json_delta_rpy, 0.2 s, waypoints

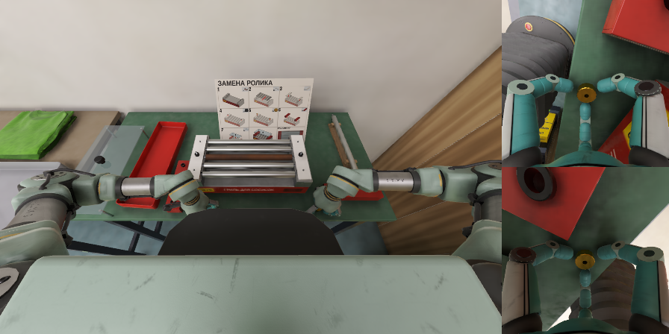R 316 -268 1, 0 0 -100, -100 1 0, 40, tips 0 -28 133, 25 14 132, -24 14 132. L 302 193 1, -1 0 -100, 71 70 0, 40, tips 0 28 132, 24 -14 132, -24 -14 132. Base. Head 0 57. Camera 95 -1 659, 54 0 -84, 0 -100 0

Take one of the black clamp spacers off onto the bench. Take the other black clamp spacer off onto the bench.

{"right": {"position": {"x": 0.0, "y": -0.3, "z": 13.8}, "thumb": {"thumb_x": 0.0, "thumb_y": 0.1, "thumb_z": 0.0}, "index": {"index_x": 0.1, "index_y": 0.1, "index_z": -0.1}, "middle": {"middle_x": -0.1, "middle_y": 0.2, "middle_z": -0.1}}, "left": {"position": {"x": 0.0, "y": -0.2, "z": 13.9}, "thumb": {"thumb_x": 0.0, "thumb_y": 0.8, "thumb_z": -0.5}, "index": {"index_x": -0.5, "index_y": 0.3, "index_z": -0.4}, "middle": {"middle_x": -0.4, "middle_y": 0.0, "middle_z": -0.4}}, "base": {"forward": 0.1, "left": -0.2, "turn_left": 0.0}, "head": {"pan": -0.1, "tilt": -0.1}}
